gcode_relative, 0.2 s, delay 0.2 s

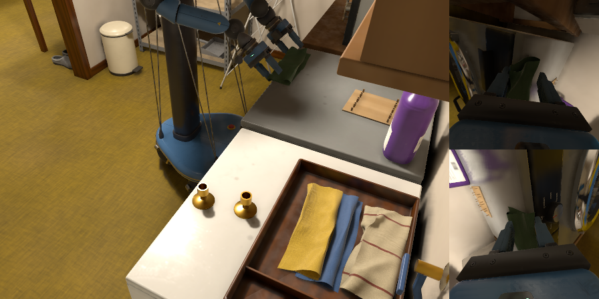R 405 -159 866, 77 0 -64, -64 0 -77, 43. L 410 65 869, 77 -1 -64, 64 -1 77, 58. Base. Camera 805 -1367 1610, -34 66 -67, 89 45 0

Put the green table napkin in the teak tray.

T1 G91 G1 X-1.7 Y-0.2 Z-0.3 A0.0 B0.0 C0.0 S29.2
T2 G91 G1 X-3.9 Y0.1 Z-1.0 A0.0 B0.0 C0.0 S43.9
